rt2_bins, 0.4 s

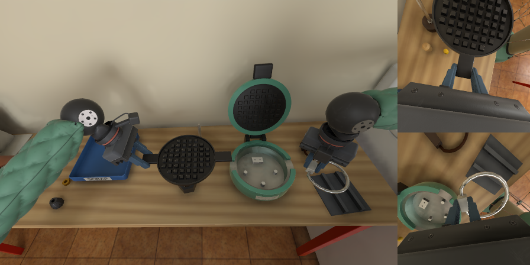R 532 -26 111, -1 0 -100, -62 -79 1, 19. L 551 473 145, 0 -47 -88, -100 0 0, 32. Camera 243 274 601, 67 6 -74, 1 -100 -7

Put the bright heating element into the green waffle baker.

0 148 160 128 127 127 71 255 128 128 128 128 128 128 203
